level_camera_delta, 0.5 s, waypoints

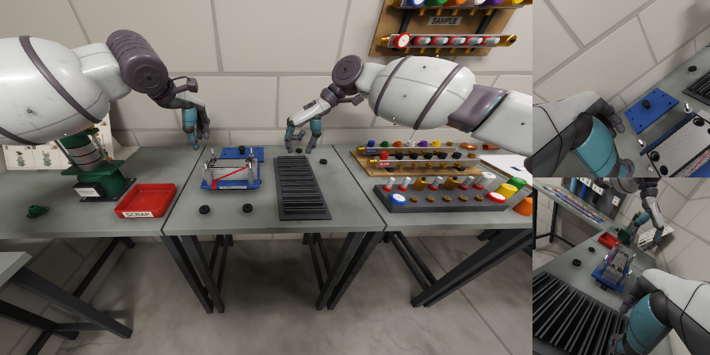R 117 299 558, -2 100 0, -100 -2 3, 24, tips 21 27 153, 22 90 155, 8 54 93. L -217 251 534, 1 100 4, -9 4 -100, 50, tips 21 -23 153, 29 -93 155, 6 -93 154. Base. Head -1 37. Camera 1228, 0 61 79, 100 0 0

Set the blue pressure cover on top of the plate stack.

R616538570500501499499t500500500i500500500m500500500 L578549616502490500500t500500500i500500500m500500500 B500500500 E500500
